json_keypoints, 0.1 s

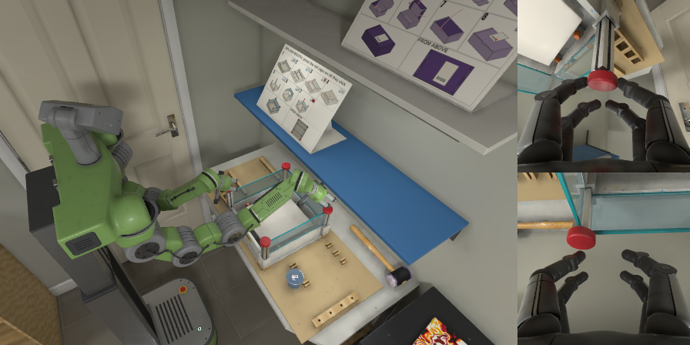R 815 -202 228, 67 0 -74, 0 100 0, 52, tips 18 -33 147, 18 34 147, -18 34 147, -18 -34 146. L 488 92 219, 50 45 -74, -70 72 -4, 38, tips 19 24 147, 18 -30 147, -18 -11 143, -18 10 143. Base. Camera 117 -812 1240, 36 61 -70, 86 -51 0
{"right": {"points": [735.1, -202.8, 317.2, 815.4, -238.1, 227.8, 815.2, -166.6, 228.0], "thumb": [18.1, -33.5, 146.6], "index": [18.4, 34.0, 146.7], "middle": [-18.4, 33.6, 146.7], "ring": [-18.4, -33.6, 146.5]}, "left": {"points": [428.0, 38.0, 308.0, 467.3, 112.5, 217.7, 507.8, 70.9, 219.7], "thumb": [18.7, 24.5, 147.0], "index": [18.4, -29.7, 147.0], "middle": [-18.4, -11.2, 143.3], "ring": [-18.4, 10.5, 143.4]}, "base": [0.0, 0.0, 0.000]}

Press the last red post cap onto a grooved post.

{"right": {"points": [734.9, -202.5, 317.2, 815.2, -237.8, 228.0, 815.1, -166.7, 228.0], "thumb": [18.1, -33.7, 146.6], "index": [18.4, 34.4, 146.4], "middle": [-18.4, 33.8, 146.6], "ring": [-18.4, -33.5, 146.5]}, "left": {"points": [425.5, 41.9, 300.1, 472.2, 108.4, 209.2, 502.4, 77.4, 212.4], "thumb": [18.7, 13.1, 143.9], "index": [19.4, -13.7, 143.0], "middle": [-18.4, -11.8, 142.8], "ring": [-18.4, 11.1, 142.9]}, "base": [-0.1, 0.0, 0.000]}
